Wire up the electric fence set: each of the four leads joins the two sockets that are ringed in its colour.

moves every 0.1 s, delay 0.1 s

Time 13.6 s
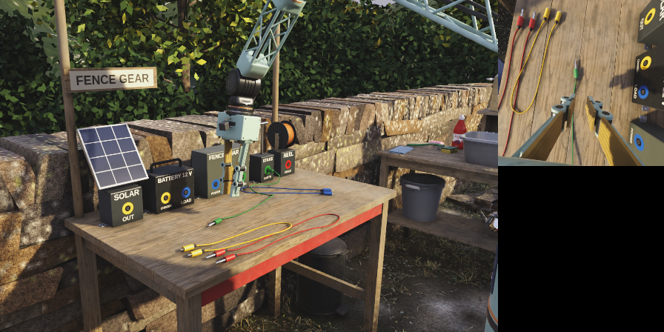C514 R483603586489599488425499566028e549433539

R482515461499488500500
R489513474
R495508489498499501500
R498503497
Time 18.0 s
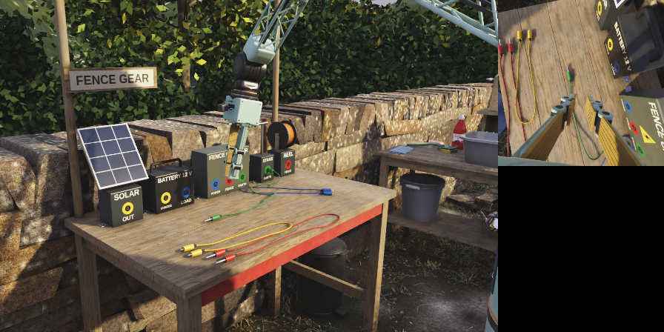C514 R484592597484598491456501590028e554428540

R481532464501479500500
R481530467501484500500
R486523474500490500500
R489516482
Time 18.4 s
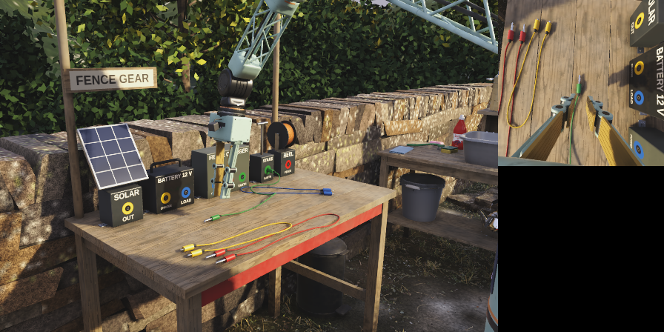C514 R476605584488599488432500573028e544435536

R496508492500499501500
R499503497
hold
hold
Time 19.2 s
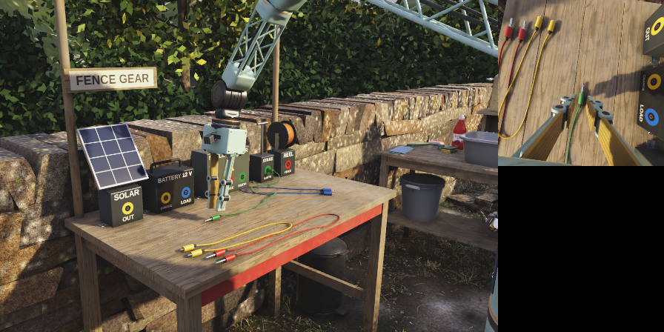C514 R473614579489599487428500569028e539441536

R501512501
R500505501
hold
R500500500500500500472
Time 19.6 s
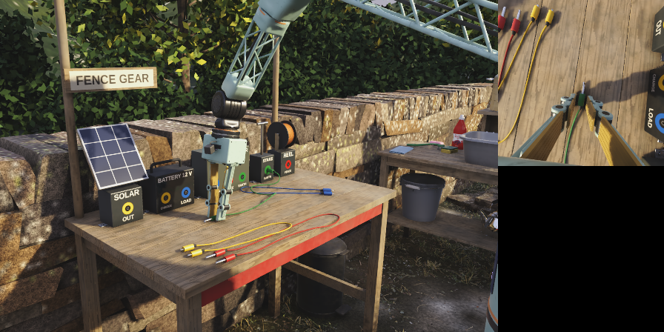C514 R473619579488599487427500568028e538446537

R500500500
hold
hold
hold
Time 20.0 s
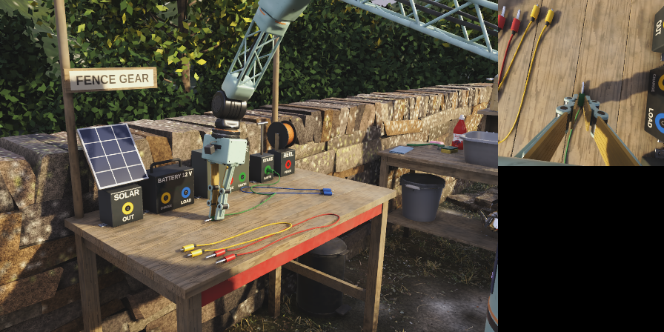C514 R473619579489599487427500568014e538446537

hold
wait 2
R501487503
R502473507500501500500
R505457515500506500500
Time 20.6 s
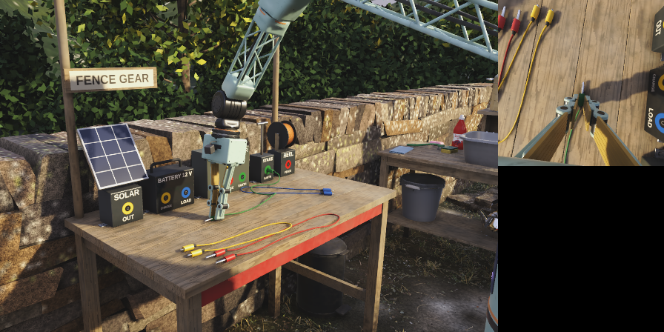C514 R473618579488599487427500568014e538445537

R508452522500512500500
R511450530499519500500
R515453536499525500500
R520467541499530500500
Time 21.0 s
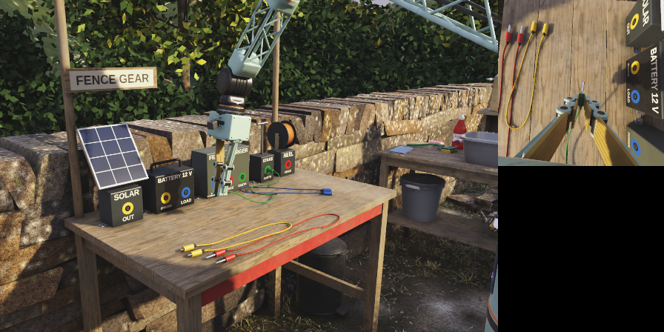C514 R477599588486598490439499579014e546432537

R526480544500533499500
R529495545500533499500
R531503545501534499500
R532509544501534500500
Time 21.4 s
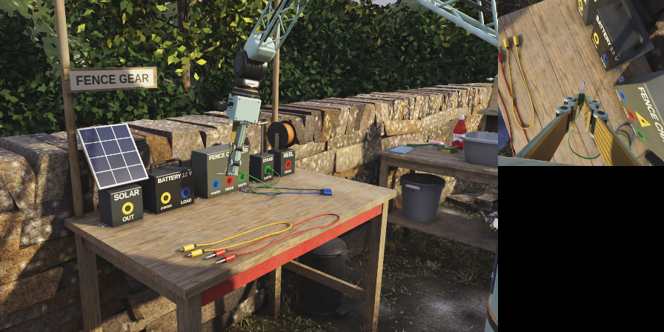C514 R487589605483598495479501598014e557427542

R532513542502534500500
R534516543502535499500
R533518543501534499500
R531519544501534499500
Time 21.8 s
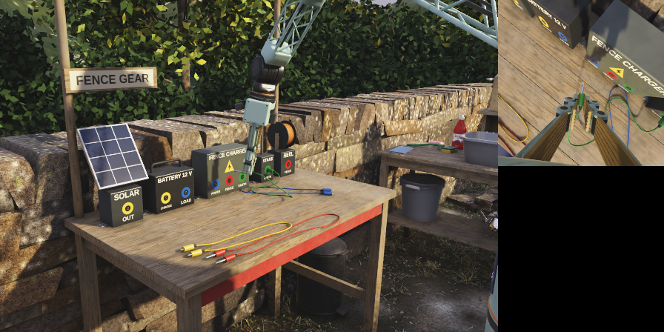C514 R500594623483598504528501596014e564429550

R526522545502532499500
R509526540502523499500
R493529534502513499500
R484523525502505499500
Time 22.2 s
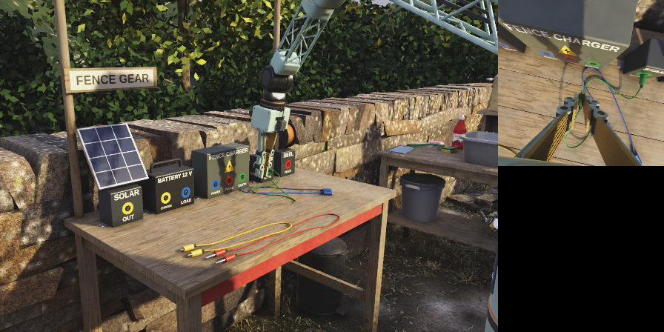C514 R510602640486599509566502575014e568440558

R483513518
R489503509
R494501503
hold
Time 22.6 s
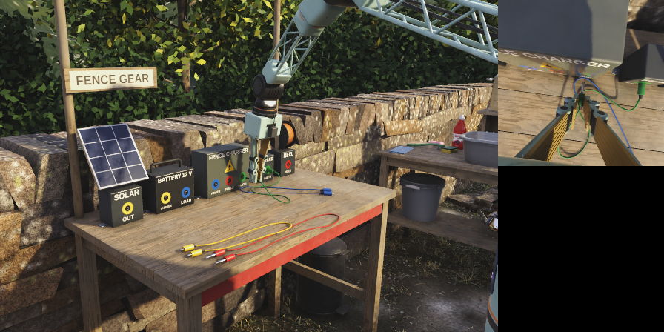C514 R505609649488599511569500572014e564451562

hold
R495500504
R491499508
R490500509
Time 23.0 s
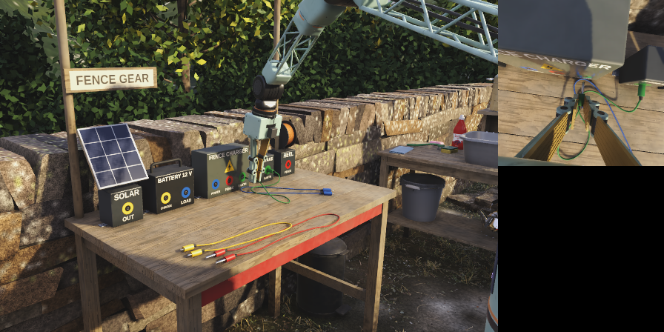C514 R504609649487598512569500572014e564451562

R491501508
R490500509
R489500511
R487500512501500501500
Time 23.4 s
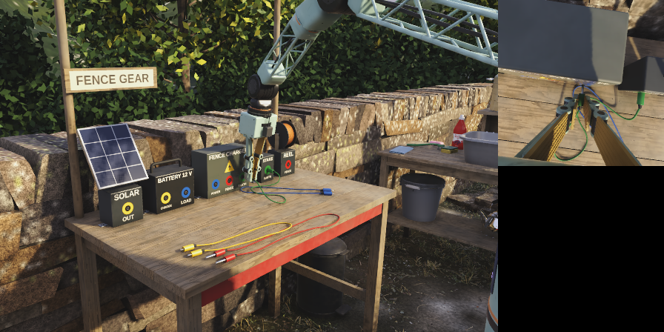C514 R500609653488599511569500572014e563456563

R487500512
R488500511
R490500510
R493500507
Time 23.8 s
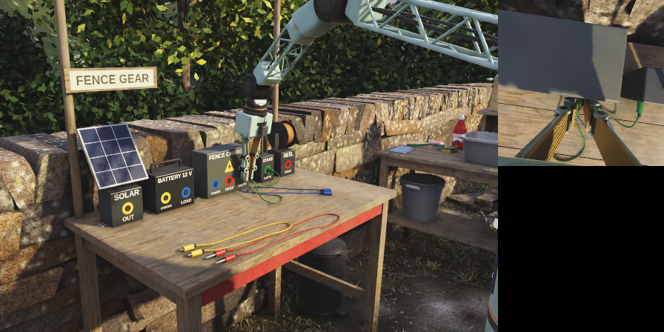C514 R497609656488599510569500573014e561462564

R493500507
hold
hold
R497500503
R501500499
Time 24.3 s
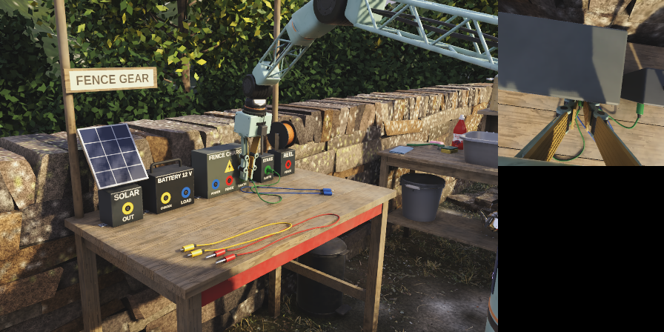C514 R496609656489599510569500573014e561463564

R502499498
hold
R501499499
hold
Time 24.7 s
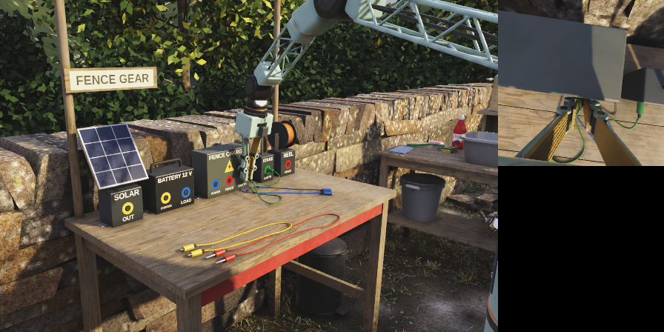C514 R497609656487598512569500572014e561460563

R500499500
hold
hold
hold
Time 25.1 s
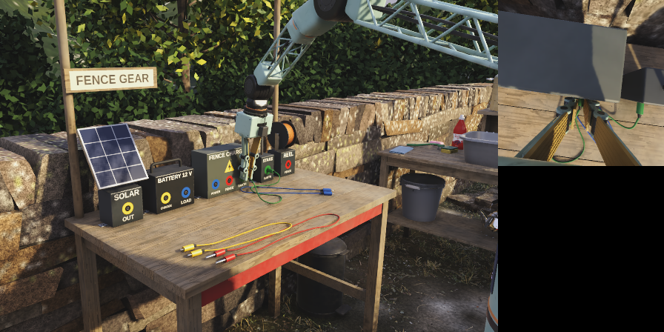C514 R497609656487599512569500573014e561460564

R501500499500500500514
hold
hold
hold
hold
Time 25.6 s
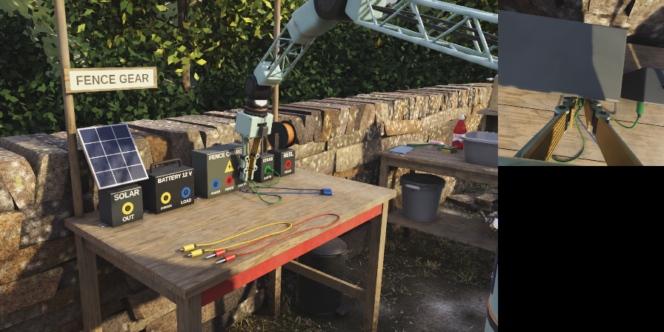C514 R497609656487599512569500573025e561460564

hold
R500499500
R504490496
R510479492500501500500
R521471488500509500500
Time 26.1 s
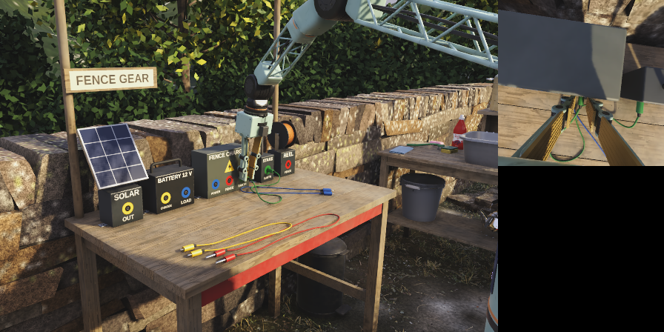C514 R497608655488599512569500573028e562459563

R531472487500520500500
R535483489499529499500
R534493493499534499500
R532503496499535499500
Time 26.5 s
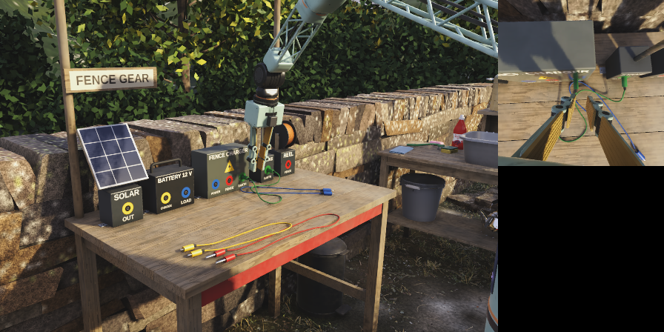C514 R508597650489598516584501554028e567442559

R532504497499536499500
R532503496499536498500
R531505496499535498500
R530505497499535498500
